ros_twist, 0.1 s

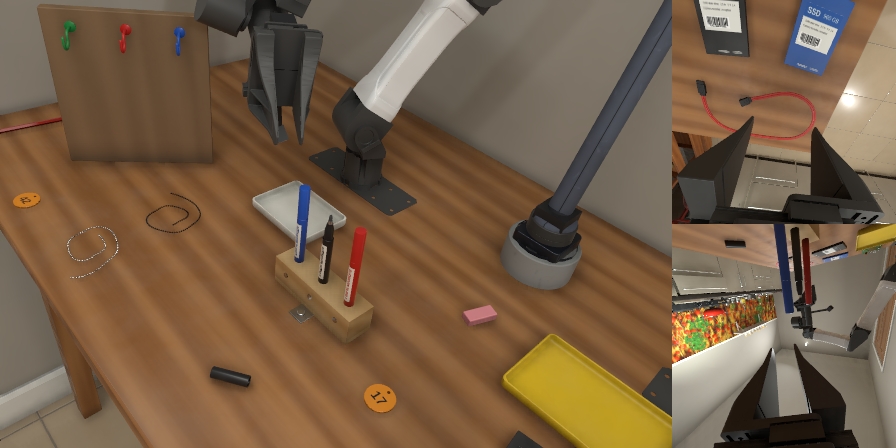R 285 -225 190, 47 87 -12, -88 47 -6, 26. L 399 292 111, 5 -2 -100, 1 100 -2, 75. Camera 649 214 519, -57 -54 -62, -74 67 10

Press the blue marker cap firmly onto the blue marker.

right_twist: {linear: {x: -0.004, y: 0.000, z: 0.001}, angular: {x: 0.00, y: 0.00, z: 0.00}}
right_gripper: {position: 0.026}
left_twist: {linear: {x: 0.000, y: 0.000, z: 0.000}, angular: {x: 0.00, y: 0.00, z: 0.00}}
left_gripper: {position: 0.075}
